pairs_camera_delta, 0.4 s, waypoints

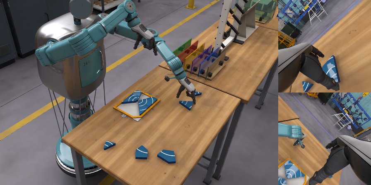R 32 -212 1347, -3 79 61, 87 32 -38, 72, tips 15 -12 123, 15 106 124, 6 44 75. L 274 40 1564, -3 79 61, -86 -34 39, 63, tips 15 6 125, 15 -99 126, 6 -44 74. Base. Camera 1028, 3 -79 -61

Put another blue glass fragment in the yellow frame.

R: position x=+0 y=+0 z=+0 grip=-1 thumb thumb_x=+0 thumb_y=+0 thumb_z=+0 index index_x=+0 index_y=+0 index_z=+0 middle middle_x=+0 middle_y=+0 middle_z=-1 | L: position x=+1 y=+18 z=+19 rotation rx=-0.1 ry=-0.1 rz=-0.2 index index_x=+1 index_y=+0 index_z=+0 middle middle_x=+0 middle_y=+0 middle_z=+0
